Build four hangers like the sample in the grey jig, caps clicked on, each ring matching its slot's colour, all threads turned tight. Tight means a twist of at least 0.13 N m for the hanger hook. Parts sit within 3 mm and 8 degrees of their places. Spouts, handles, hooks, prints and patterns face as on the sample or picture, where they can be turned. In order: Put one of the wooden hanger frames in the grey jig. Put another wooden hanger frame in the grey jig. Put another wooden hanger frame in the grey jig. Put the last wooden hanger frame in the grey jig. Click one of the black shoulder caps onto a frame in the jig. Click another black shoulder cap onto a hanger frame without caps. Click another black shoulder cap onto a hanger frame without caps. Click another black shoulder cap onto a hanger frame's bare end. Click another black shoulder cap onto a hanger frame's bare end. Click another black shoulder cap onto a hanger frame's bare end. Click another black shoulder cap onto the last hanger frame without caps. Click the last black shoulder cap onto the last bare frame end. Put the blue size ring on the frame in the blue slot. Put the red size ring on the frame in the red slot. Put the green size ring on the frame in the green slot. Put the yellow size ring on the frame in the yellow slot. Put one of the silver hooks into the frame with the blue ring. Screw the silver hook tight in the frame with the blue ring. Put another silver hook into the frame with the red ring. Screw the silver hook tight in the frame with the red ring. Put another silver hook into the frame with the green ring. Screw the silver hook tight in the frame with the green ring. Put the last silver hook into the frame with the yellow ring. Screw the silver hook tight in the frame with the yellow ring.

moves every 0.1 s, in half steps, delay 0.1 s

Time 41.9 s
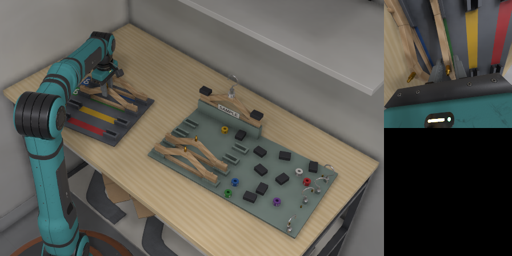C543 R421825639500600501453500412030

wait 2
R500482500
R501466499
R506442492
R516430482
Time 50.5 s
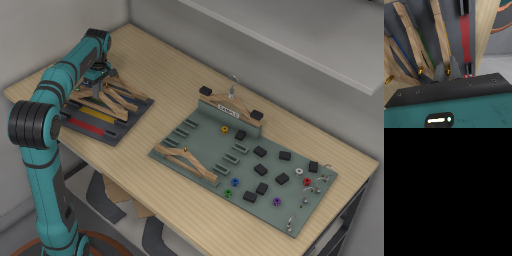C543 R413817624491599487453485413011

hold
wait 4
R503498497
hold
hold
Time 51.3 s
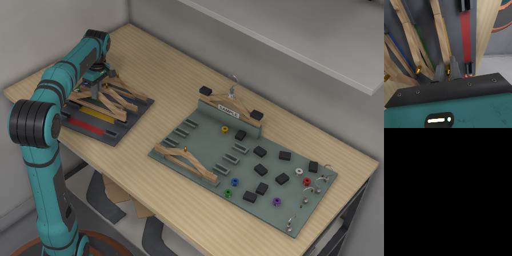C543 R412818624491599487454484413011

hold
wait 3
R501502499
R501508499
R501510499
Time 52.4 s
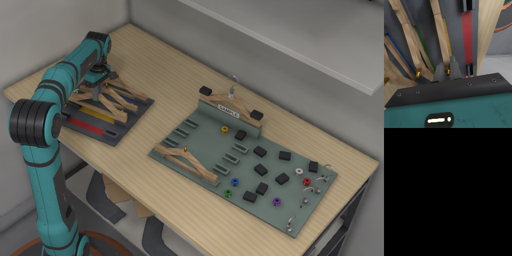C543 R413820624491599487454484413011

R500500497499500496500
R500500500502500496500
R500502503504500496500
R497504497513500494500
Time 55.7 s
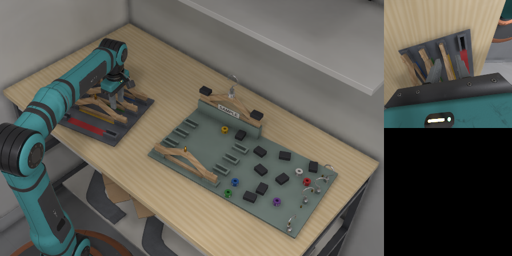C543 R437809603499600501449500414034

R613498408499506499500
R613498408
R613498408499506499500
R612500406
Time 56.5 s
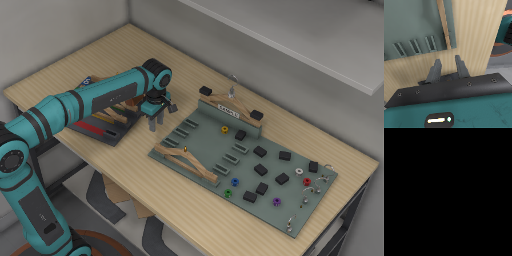C543 R474809573499600501444500417034

R609500409499506499500
R602498416
R582498433499504499500
R559500452
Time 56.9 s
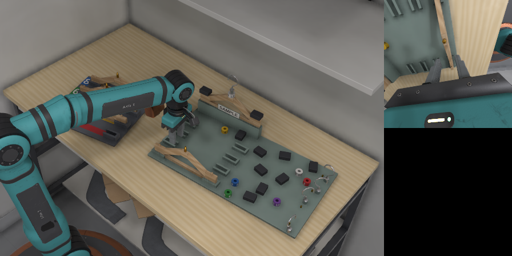C543 R491809559499600501442500419034

R531500472
R515500487
hold
hold
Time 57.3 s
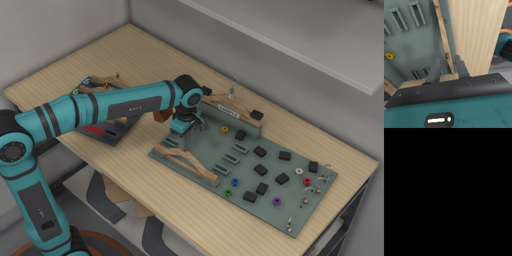C543 R497809554499600500441500419034

R499498499
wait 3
R496498498
hold
hold
R497498500
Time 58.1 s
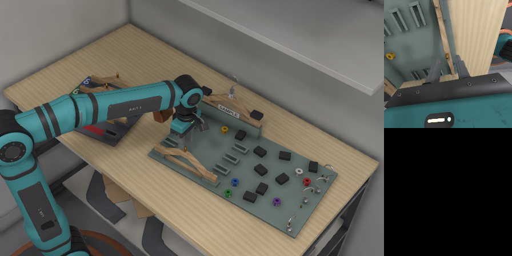C543 R497809554500600500441500419034

hold
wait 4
R499506499
R499518499
R500536500
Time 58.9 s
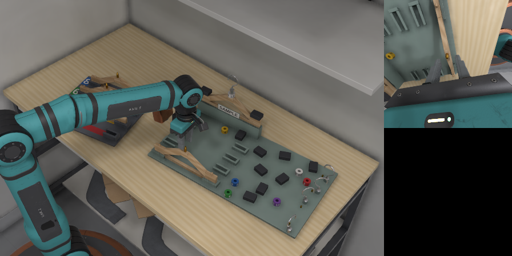C543 R497810554500600500441500419034

R499550501
R499560501
R499562501
R500554500
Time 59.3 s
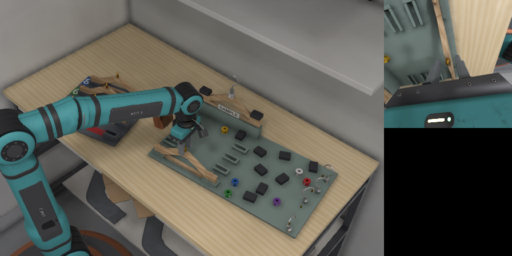C543 R497818554500600500441500419034

R500538500501500499500
R499522499
hold
hold
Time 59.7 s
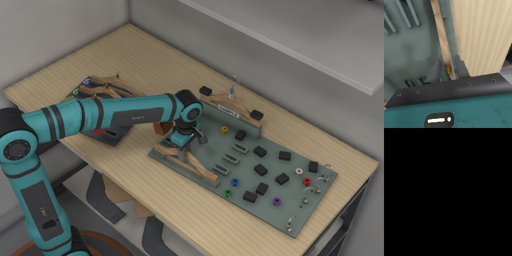C543 R497825554500600500441500419034

hold
R497498500500500500466
hold
hold
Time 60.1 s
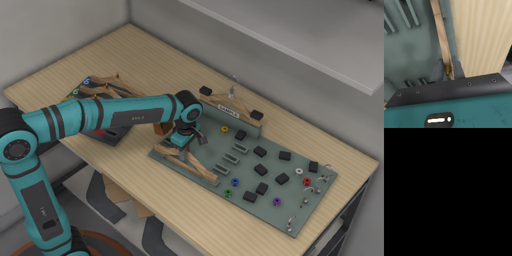C543 R497825555500600500441500419012

hold
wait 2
R499484499
R497470500
R488450505
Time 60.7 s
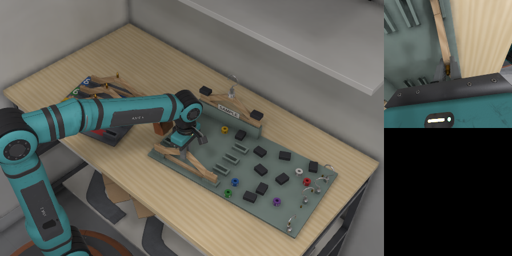C543 R497824555500600500441500419011

R474442513499498501500
R442444531497496503500
R413454547496496504500
R391468559496494504500
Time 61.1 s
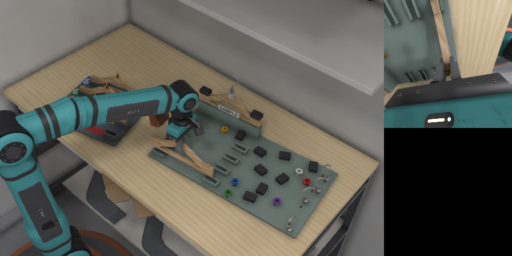C543 R492816558499600499442499419011

R379478564496494504500
R376488566
R375492568497496506500
R374496566497496506500
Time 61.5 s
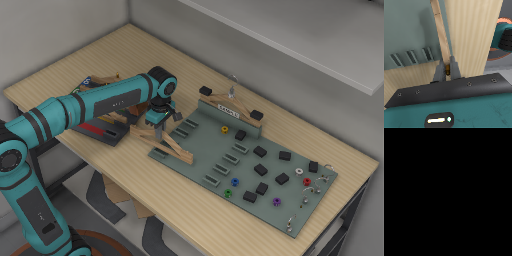C543 R473813568498600496444496417011

R374498566497494506500
R374500566497494506500
R374498569
R374498569497496506500
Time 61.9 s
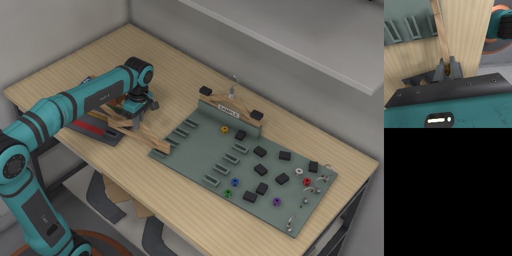C543 R452812580496600494447492416011

R374498569497496506500
R375498568497494506500
R375500568497494506500
R375502568
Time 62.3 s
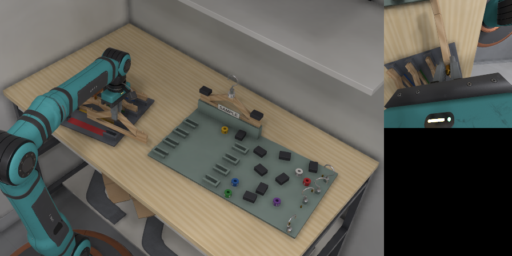C543 R432812591494599491449490414011

R375506568496496504500
R379510564496496504500
R390518560496496504500
R416522544497496506500
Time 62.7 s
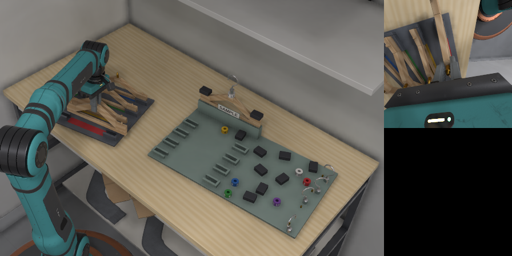C543 R413813602493599489452486414011

R445524529498496504500
R471518513
hold
R496504501
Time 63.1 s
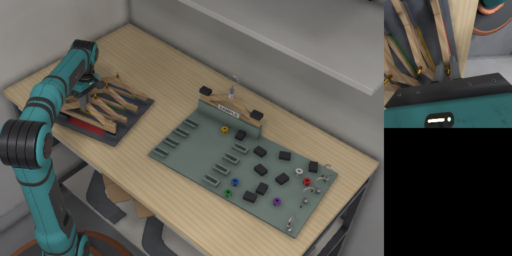C543 R403817607491599487454485413011

hold
hold
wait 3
R503496497
hold
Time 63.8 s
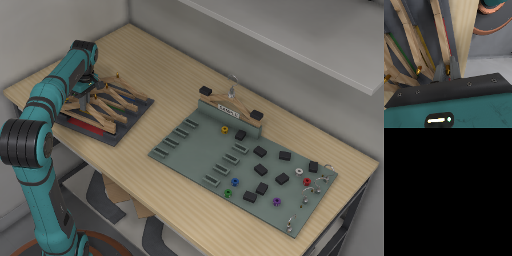C543 R403818608491599487454485413011

hold
hold
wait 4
R499506499
R499512499
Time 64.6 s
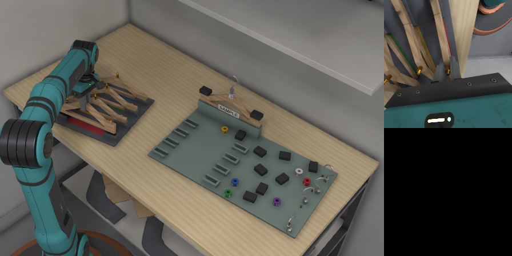C543 R404818608491599487454485413011

R499512499
R501508499
R503504497
hold
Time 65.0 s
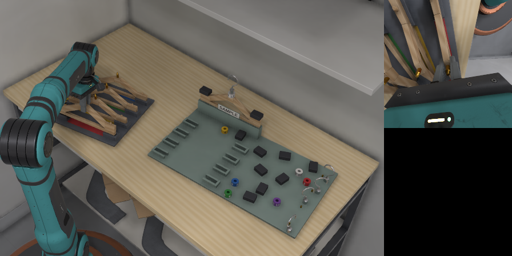C543 R404820608491599487454484413011

R500502497499500499500
R499502499500500497500
R500502500503500497500
R501502501507500496500
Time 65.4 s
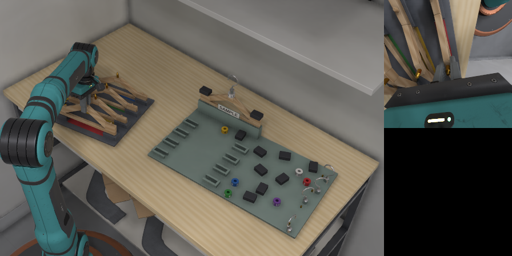C543 R404820608492599487453485413011

R500506497515500492500
R495510491520500490500
R495514488522500488500
R495516488519500491500
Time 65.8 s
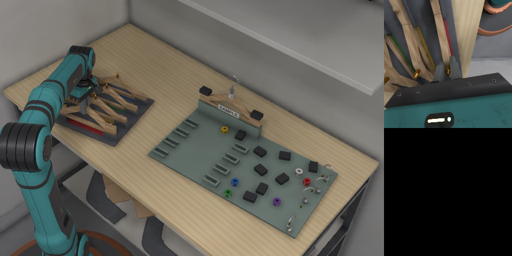C543 R403822607497600494453493412011

R496516493
R497514494
R499508496501500499500
hold
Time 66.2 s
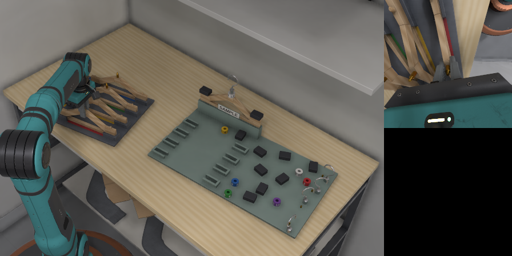C543 R403825606500600500453500412011

hold
hold
R500500497500500500519
hold
hold
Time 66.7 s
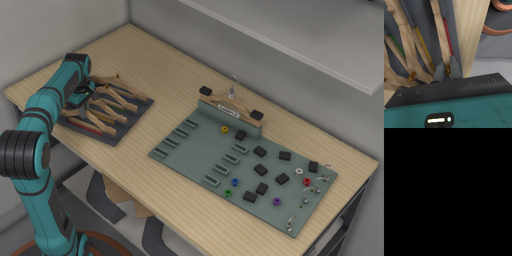C543 R403825606500600500453500412019

hold
hold
hold
R499482499
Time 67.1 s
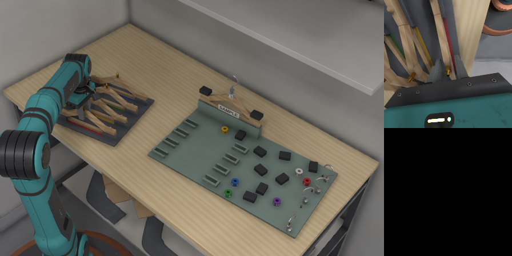C543 R403825606500600500453500412030

R500468500
R503454497
R513450496
R542454489500498500500
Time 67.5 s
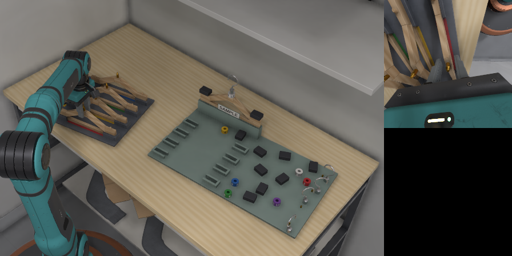C543 R403821606500600500453500412030

R576464482500496500518
R609476477500494500500
R629484472
R640492470500494497500
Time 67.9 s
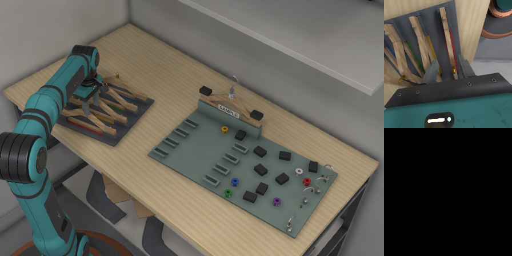C543 R413815604499600500454500411048

R646494467500494497500
R649496467500494497500
R647498469499494499500
R647500469
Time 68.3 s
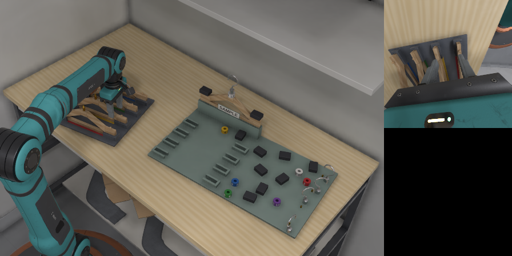C543 R436814599499600501457500410048

R647500469499494499500
R649498467
R649498467500494497500
R647498469
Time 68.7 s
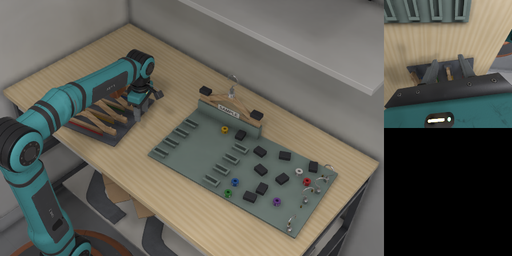C543 R460814594499600500460500408048

R647500469500494497500
R647500469
R647500469499494499500
R649498470499494499500
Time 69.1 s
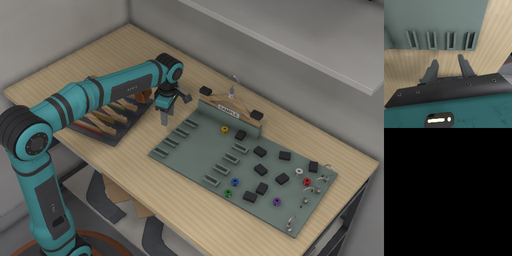C543 R484814589499600501463500407048

R649500470499494499500
R647500469500494497500
R647498469
R647498469500494497500
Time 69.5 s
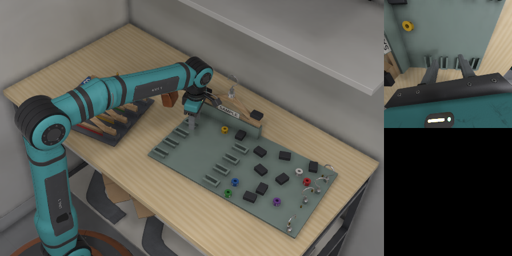C543 R508814584499600501466500406048

R647498469
R646500470499494499500
R646500470
R646498470499494499500
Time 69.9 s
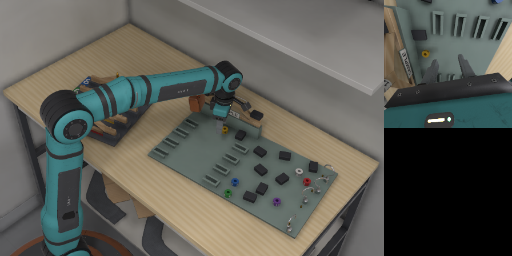C543 R532814579499600501469501405048

R646498470
R644500471500494497500
R643504470500494497500
R643514470500494497500
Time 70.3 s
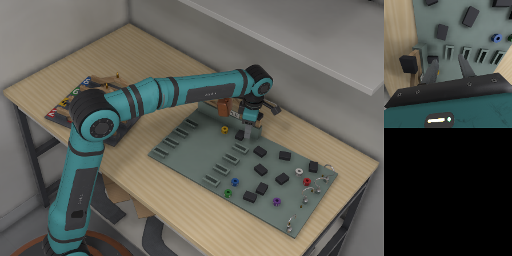C543 R557814574499600501472500404048

R639524471499494499500
R626546475499494499500
R606562477499494499500
R570564485
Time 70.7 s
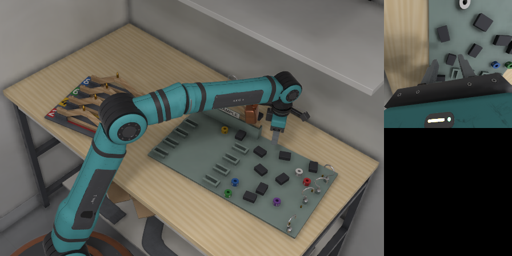C543 R580818570499600500475500403048

R539552492500496497500
R514532495
hold
hold
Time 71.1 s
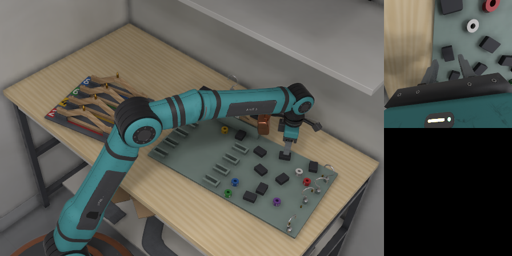C543 R589828568500600500478500403048

R497498500500500500500
hold
hold
R497506500
R497518500
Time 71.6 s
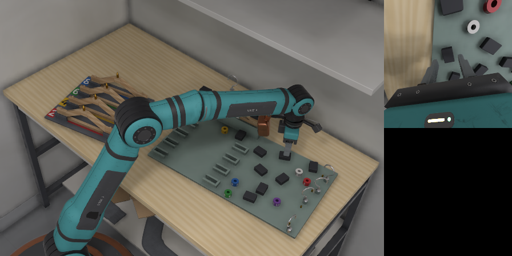C543 R589829567500600500478500403048

R497536500
R496548498
R496548498
R496538498
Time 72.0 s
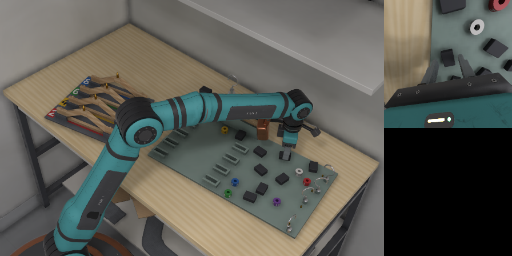C543 R589835567500600500478500403048

R497520500
R497508500
hold
hold
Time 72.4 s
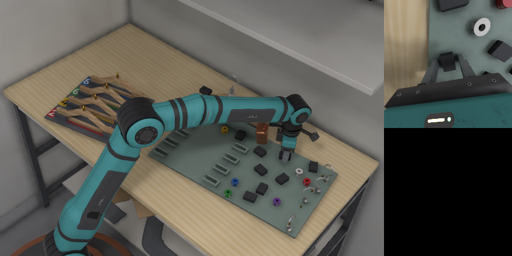C543 R589839568500600500478500403048

R497496500500500500460
R497496500500500500460
R497496500500500500467
hold
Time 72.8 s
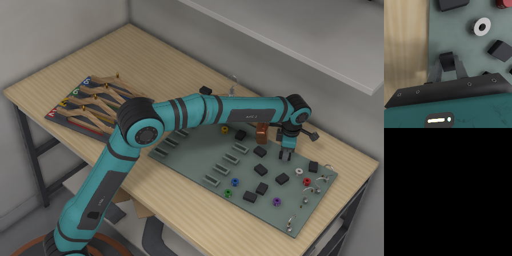C543 R589839568500600500478500403029

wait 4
R496496498
hold
hold
R497496500
hold
hold
R497482500
R497464500
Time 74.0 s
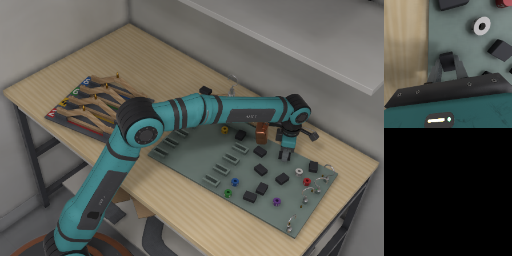C543 R589839568500600500478500403029

R493430501500502500500
R486400502
R467380506500504500500
R444376510500506500500
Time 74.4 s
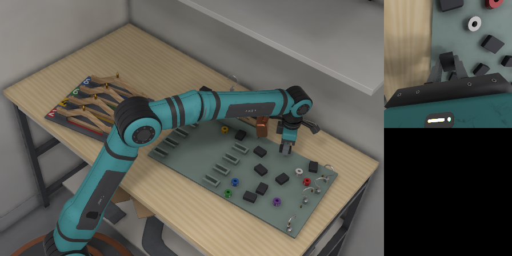C543 R588828568500600500477500403029

R418390517
R397410523500506500500
R378436527500506500500
R367456529
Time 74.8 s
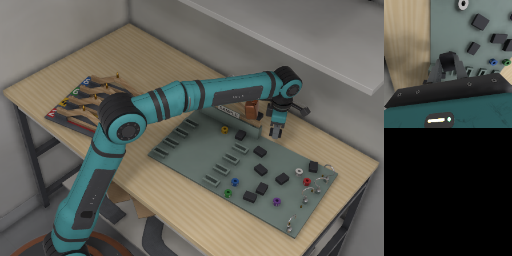C543 R575811571500600500474500404029

R360474530500504500500
R358486531500504500500
R357492533501504501500
R357496533501504501500
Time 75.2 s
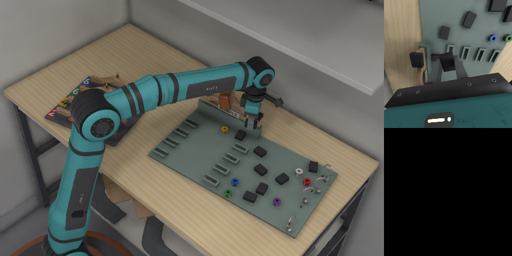C543 R552807576501600500471500404029

R357496533501504501500
R357498533500504500500
R357498533500504500500
R358498531501504501500
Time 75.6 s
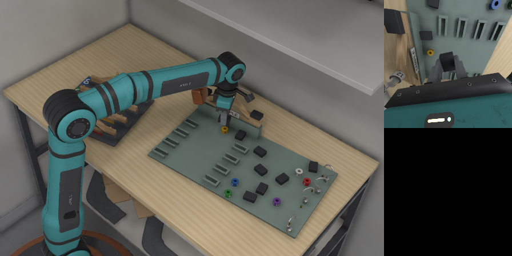C543 R529807582500600500469500405029

R357496530501504501500
R357496530501504501500
R356496531501504501500
R357498533501504501500
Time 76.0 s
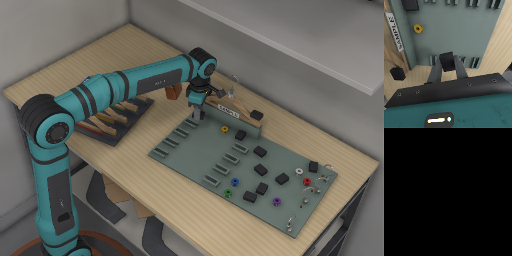C543 R506807588501600500467500406029

R357498533501504501500
R357498533501504501500
R358496531500504500500
R358496531500504500500
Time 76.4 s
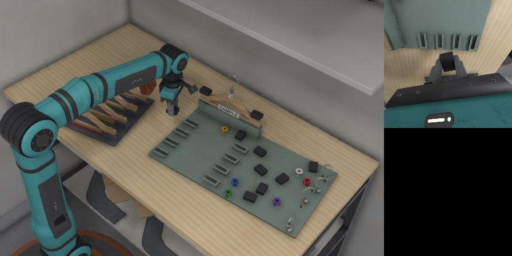C543 R483807593501600500464500407029

R358496531501504501500
R357498533501504501500
R357498533501504501500
R357498533500504503500
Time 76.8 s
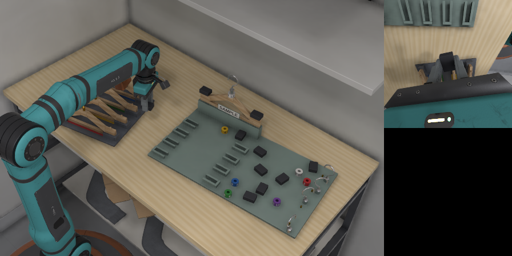C543 R460807599501600500462501408029

R360496533500504503500
R358496531500504503500
R358498531501504501500
R357498533501504501500
